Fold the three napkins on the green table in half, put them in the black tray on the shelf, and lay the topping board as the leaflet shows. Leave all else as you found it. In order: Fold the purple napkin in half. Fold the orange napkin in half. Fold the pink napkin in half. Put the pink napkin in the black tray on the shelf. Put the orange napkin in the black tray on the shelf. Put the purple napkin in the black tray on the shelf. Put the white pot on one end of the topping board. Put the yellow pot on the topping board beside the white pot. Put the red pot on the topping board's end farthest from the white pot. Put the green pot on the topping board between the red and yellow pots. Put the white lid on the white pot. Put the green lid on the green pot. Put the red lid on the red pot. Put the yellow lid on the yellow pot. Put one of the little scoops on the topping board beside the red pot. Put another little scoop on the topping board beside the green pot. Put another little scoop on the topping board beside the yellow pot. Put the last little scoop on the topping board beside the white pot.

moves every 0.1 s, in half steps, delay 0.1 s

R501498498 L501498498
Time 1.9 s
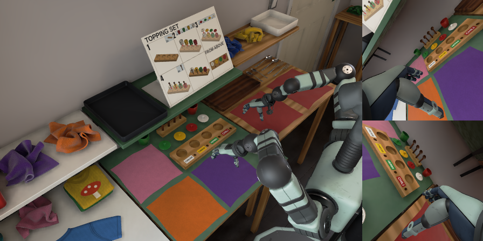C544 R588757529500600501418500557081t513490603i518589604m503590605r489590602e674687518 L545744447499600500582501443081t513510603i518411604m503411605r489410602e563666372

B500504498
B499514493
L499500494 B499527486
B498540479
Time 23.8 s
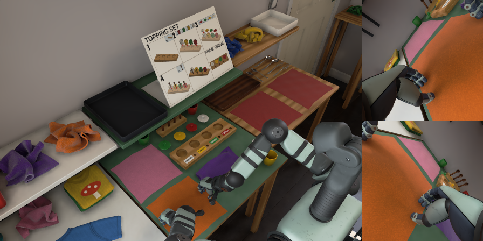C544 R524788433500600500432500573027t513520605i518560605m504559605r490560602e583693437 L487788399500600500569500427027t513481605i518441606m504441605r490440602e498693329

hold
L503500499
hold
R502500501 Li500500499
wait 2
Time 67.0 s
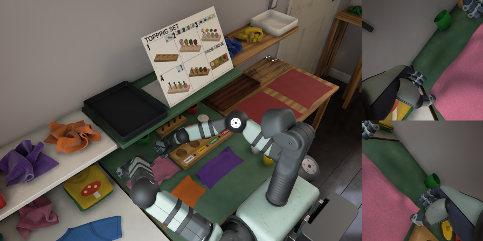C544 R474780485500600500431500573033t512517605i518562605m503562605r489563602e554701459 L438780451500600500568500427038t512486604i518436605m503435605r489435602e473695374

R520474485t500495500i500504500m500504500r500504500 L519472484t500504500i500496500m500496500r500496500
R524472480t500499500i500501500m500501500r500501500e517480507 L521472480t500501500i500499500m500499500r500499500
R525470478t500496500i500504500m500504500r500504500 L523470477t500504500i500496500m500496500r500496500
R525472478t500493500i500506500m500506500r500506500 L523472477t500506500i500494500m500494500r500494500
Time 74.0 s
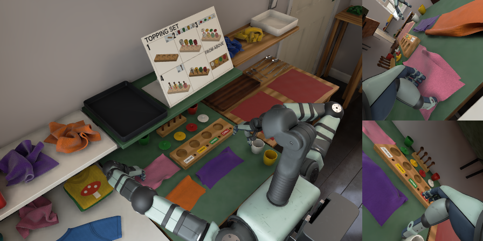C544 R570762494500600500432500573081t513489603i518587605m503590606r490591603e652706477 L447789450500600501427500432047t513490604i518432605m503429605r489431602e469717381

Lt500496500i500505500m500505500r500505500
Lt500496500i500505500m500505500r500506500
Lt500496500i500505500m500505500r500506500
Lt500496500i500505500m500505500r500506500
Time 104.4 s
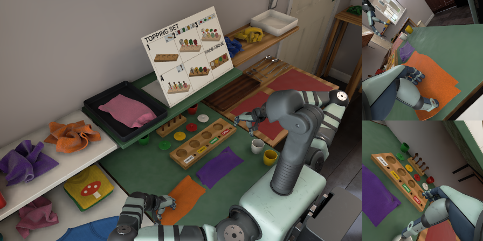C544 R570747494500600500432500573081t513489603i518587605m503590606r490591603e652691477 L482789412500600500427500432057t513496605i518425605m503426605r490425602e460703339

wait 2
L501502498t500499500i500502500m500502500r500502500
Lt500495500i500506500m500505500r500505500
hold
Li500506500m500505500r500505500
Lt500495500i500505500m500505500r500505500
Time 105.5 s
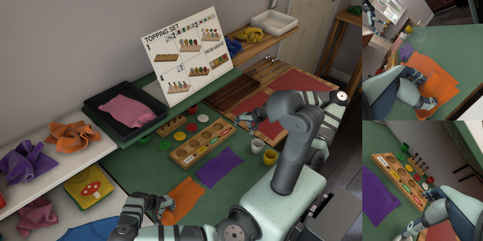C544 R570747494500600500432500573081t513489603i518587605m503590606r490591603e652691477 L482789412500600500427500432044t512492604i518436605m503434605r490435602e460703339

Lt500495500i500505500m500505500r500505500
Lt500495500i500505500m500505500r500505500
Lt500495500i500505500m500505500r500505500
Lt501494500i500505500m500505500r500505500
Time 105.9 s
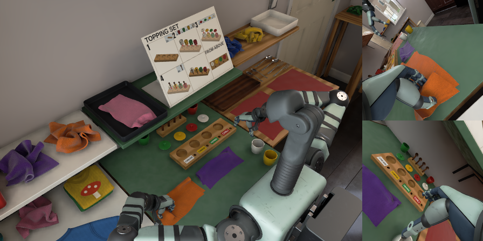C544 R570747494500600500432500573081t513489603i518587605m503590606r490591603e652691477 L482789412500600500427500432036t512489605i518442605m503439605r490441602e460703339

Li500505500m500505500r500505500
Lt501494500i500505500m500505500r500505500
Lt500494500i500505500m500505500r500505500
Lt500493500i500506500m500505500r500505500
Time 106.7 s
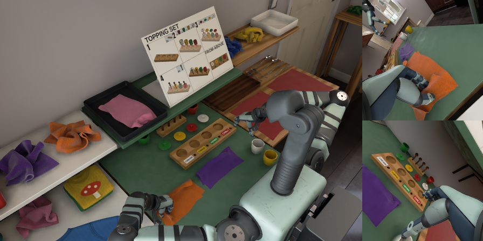C544 R570747494500600500432500573081t513489603i518587605m503590606r490591603e652691477 L482789412500600500427500432017t512482605i518454606m503451605r490453602e460703339

L501504498t500490499i500507498m500506500r500506500
Lt501491499i500506498m500506500r500506500
Lt501497500m500506500
Lt501491498m500502499
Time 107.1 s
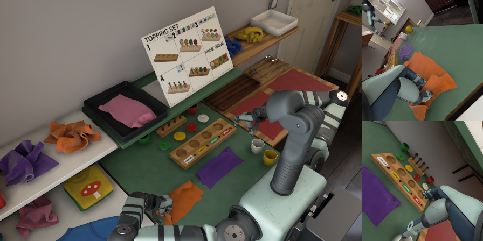C544 R570747494500600500432500573081t513489603i518587605m503590606r490591603e652691477 L482789412500600500427500432004t512476605i518460605m503458606r489460603e460703339

Lt503476492i498510496m501506497
Lt505464483i497517491m501509494
Lt505463480i496520489m501511494
Li495519489
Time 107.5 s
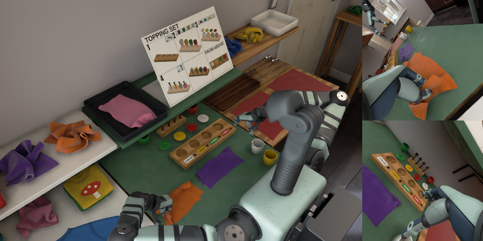C544 R570747494500600500432500573081t513489603i518587605m503590606r490591603e652691477 L482789412500600500427500432000t513472604i519462604m505460605r489462603e460703339

Lt505464480
Lt506463480i497520488m500512493
hold
hold
Li497521487
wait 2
L500494500
L500486500
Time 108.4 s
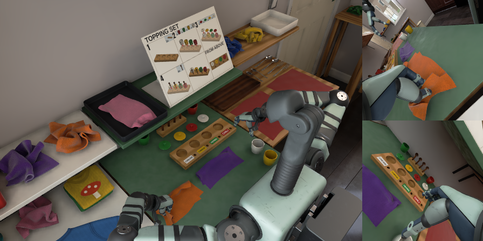C544 R570747494500600500432500573081t513489603i518587605m503590606r490591603e652691477 L482789412500600500427500432000t512471604i518460605m504460605r489462603e460703339

L503478499
L504474501
L504472501500498500500e502496494
L505472503
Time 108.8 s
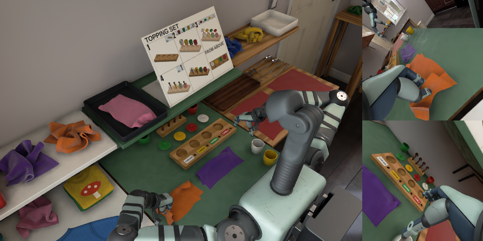C544 R570747494500600500432500573081t513489603i518587605m503590606r490591603e652691477 L482785412500600500427500432000t512470604i518460605m504459606r489462603e460701338

L507470505500496500500
L507466507500492500500
L508464510500490500500
L508466510500490500500
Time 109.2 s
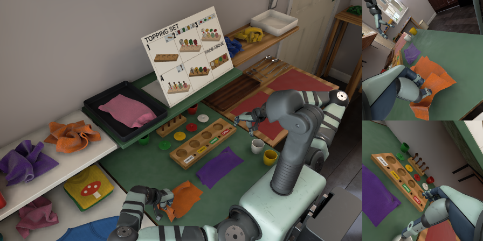C544 R570747494500600500432500573081t513489603i518587605m503590606r490591603e652691477 L483779414500600500430500429000t512470604i518460605m504459606r489462603e461699336

L505478506
L503492502500498500500
L501498498
hold
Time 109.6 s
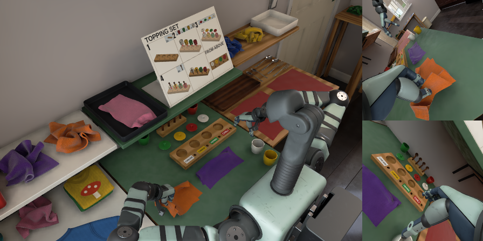C544 R570747494500600500432500573081t513489603i518587605m503590606r490591603e652691477 L484774415500600500433500426000t512470604i518460605m504459606r489462603e461697336

hold
hold
hold
L503478507501488498500
L504458512504476498500
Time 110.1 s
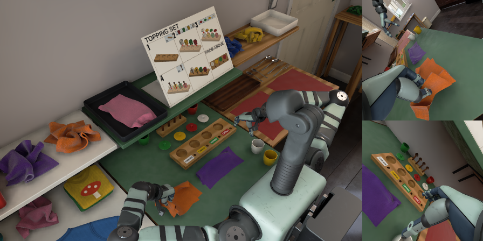C544 R570747494500600500432500573081t513489603i518587605m503590606r490591603e652691477 L484774415500600500434500425000t512470604i518460605m504459606r489462603e461697336

L504450515504472498500
L504450512504472498500
L503450514504472498500
L501452516504472498500
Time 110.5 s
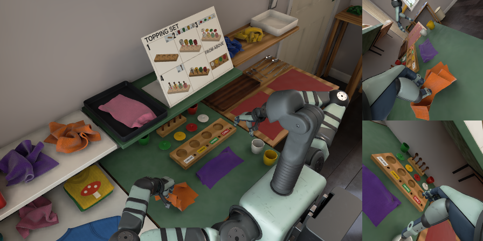C544 R570747494500600500432500573081t513489603i518587605m503590606r490591603e652691477 L485763419502600503450504413000t512470604i518460605m504459606r489462603e463695332

L500450514507472497500
L500450514507472497500
L500450514507472497500
L498452513507472497500e505490496
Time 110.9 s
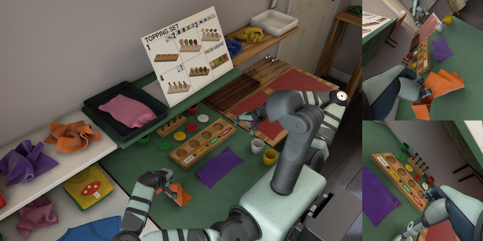C544 R570747494500600500432500573081t513489603i518587605m503590606r490591603e652691477 L485753423502600508470508405000t512470604i518460605m504459606r489462603e464692329

L498452513508470498500e505490496
L498452513508468498500e506486502
L497452515510468500500
L496452517512466501500
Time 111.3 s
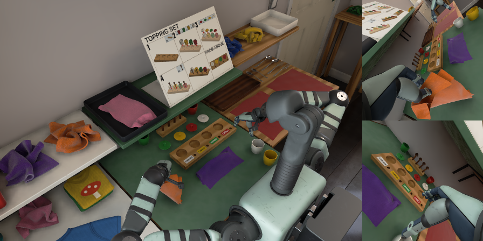C544 R570747494500600500432500573081t513489603i518587605m503590606r490591603e652691477 L484742426501599514492515401000t512470604i518460605m504459606r489462603e465689328

L494454515511466502500
L493454517511466502500
L493454517512466504500
L494454515515466503500
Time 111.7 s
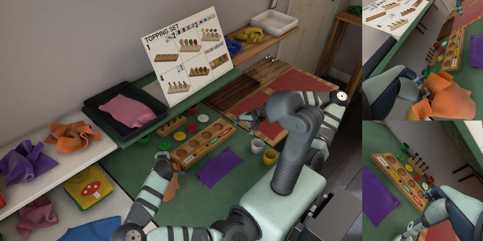C544 R570747494500600500432500573081t513489603i518587605m503590606r490591603e652691477 L482732430496597522517523404000t512470604i518460605m504459606r489462603e467683330

L495452514515468503500
L495450514514470505500
L495448511513472506500
L496448509511476505500
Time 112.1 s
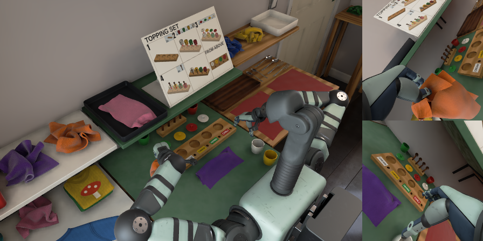C544 R570747494500600500432500573081t513489603i518587605m503590606r490591603e652691477 L481722434486594531537534413000t512470604i518460605m504459606r489462603e471674335

L497446508511480505500
L497444505511480505500e524466519
L498438503512480508500
L498436503512482508500
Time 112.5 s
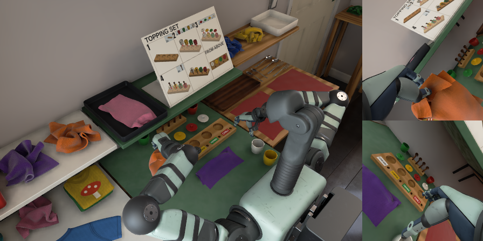C544 R570747494500600500432500573081t513489603i518587605m503590606r490591603e652691477 L479710436478591536549542424000t512470604i518460605m504459606r489462603e476666339

L499436504512484508500
L498434503510484510500
L499432502510484510500
L499430502510486510500
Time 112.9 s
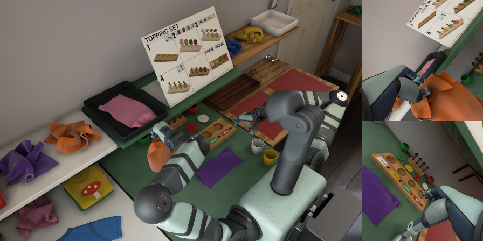C544 R570747494500600500432500573081t513489603i518587605m503590606r490591603e652691477 L479696438467586540554551433000t512470604i518460605m504459606r489462603e483658342

L499432502509490508500
L496434502509494508500e516488501
L494434501510496510500e510492500
L496430499510498510500
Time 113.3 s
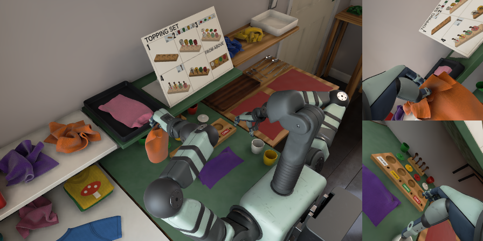C544 R570747494500600500432500573081t513489603i518587605m503590606r490591603e652692477 L478681439460581543555559441000t512470604i518460605m504459606r489462603e489653343

L498426499509500508500
L500426500509500508500
L498426499510500510500
L497426501510500510500
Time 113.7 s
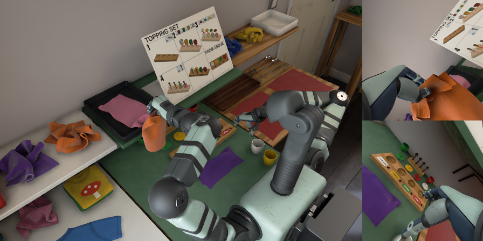C544 R570747494500600500432500573081t513489603i518587605m503590606r490591603e652691477 L478666439454575548551566445000t512470604i518460605m504459606r489462603e493650341

L496432499510500507500
L496436502510500507500
L496446502507502507500
L493454503507500507500
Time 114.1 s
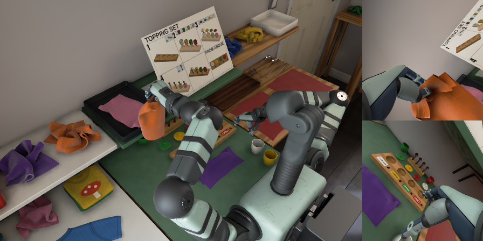C544 R570747494500600500432500573081t513489603i518587605m503590606r490591603e652691477 L477651440450569553547572450000t512470604i518460605m504459606r489462603e496648340

L487460508508500506500
L481464516507500505500e494502520
L472470527504500505500
L466474535504500505500
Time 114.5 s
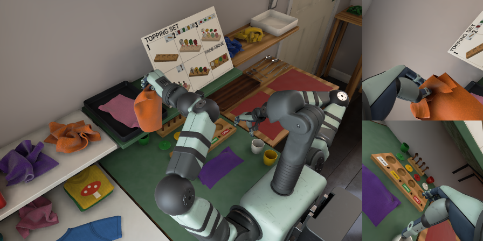C544 R570747494500600500432500573081t513489603i518587605m503590606r490591603e652691477 L473643444448565556544576453000t512470604i518460605m504459606r489462603e496648342

L462480537507500505500
L462486537507500505500
L462494534505500503500
L464498534505500503500
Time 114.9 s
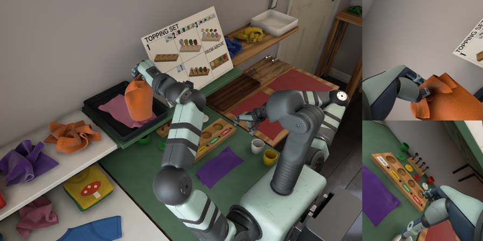C544 R570747494500600500432500573081t513489603i518587605m503590606r490591603e652691477 L465639452446561557542579455000t512470604i518460605m504459606r489462603e495649349

L464500534505500503500
L463500535504500505500
L463500535
L465500537503500502500
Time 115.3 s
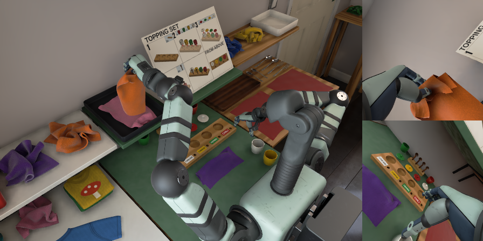C544 R570747494500600500432500573081t513489603i518587605m503590606r490591603e652691477 L457639461444559559540581457000t512470604i518460605m504459606r489462603e493650355

L462500537505500503500
L462500537
L459500538503500502500
L462500537
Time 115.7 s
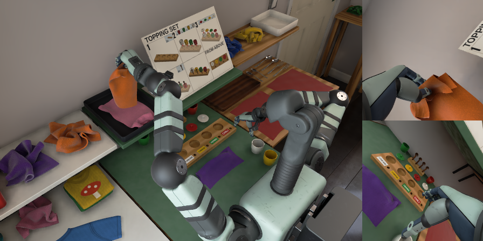C544 R570747494500600500432500573081t513489603i518587605m503590606r490591603e652691477 L449640470443557560539582458000t512470604i518460605m504459606r489462603e492653363

L478500521
L492500504502500501500
hold
hold
